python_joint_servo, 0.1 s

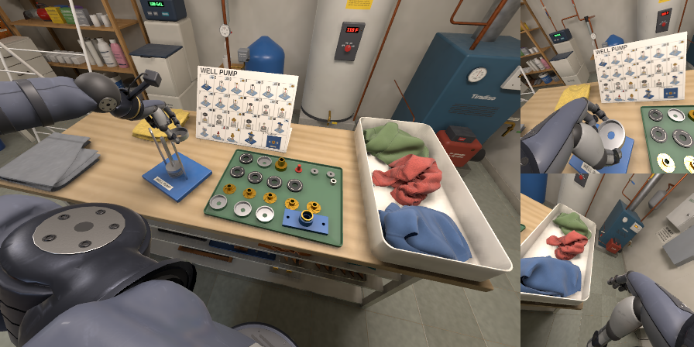R joints -21 123 22 116 89 -47 49, 516 -325 274, 0 0 -100, 100 0 0, 96, tips 15 -12 123, 21 106 124, 4 106 125, -13 107 122, -28 104 102. L joints 62 122 -69 122 79 -41 67, 376 540 225, 27 -27 -92, -70 -72 0, 35, tips 16 -12 124, 15 -78 125, 6 -45 63, -10 -42 56, -22 -42 51. Torso joints 714. Base. Head 36 47. Camera 114 47 585, 55 40 -73, 59 -81 0
right.servo_j([-0.367, 2.146, 0.383, 2.025, 1.554, -0.816, 0.855])
right.gripper.move(0.096)
right.move_thumb(0.015, -0.012, 0.123)
right.move_index(0.021, 0.106, 0.124)
right.move_middle(0.004, 0.106, 0.125)
right.move_ring(-0.013, 0.107, 0.122)
right.move_little(-0.028, 0.104, 0.102)
left.servo_j([1.076, 2.122, -1.209, 2.123, 1.378, -0.714, 1.163])
left.gripper.move(0.035)
left.move_thumb(0.016, -0.012, 0.124)
left.move_index(0.015, -0.078, 0.125)
left.move_middle(0.006, -0.045, 0.063)
left.move_ring(-0.010, -0.042, 0.056)
left.move_little(-0.022, -0.042, 0.051)
torso.move(0.714)
base.move(0.000, 0.000, 0.000)
head.move(0.627, 0.822)

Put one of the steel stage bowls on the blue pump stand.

right.servo_j([-0.367, 2.145, 0.382, 2.026, 1.553, -0.816, 0.855])
left.servo_j([1.075, 2.199, -1.255, 2.070, 1.394, -0.688, 1.165])
left.gripper.move(0.020)
left.move_thumb(0.016, -0.027, 0.122)
left.move_index(0.017, -0.062, 0.123)
left.move_ring(-0.010, -0.042, 0.057)
left.move_little(-0.022, -0.042, 0.050)
head.move(0.626, 0.822)
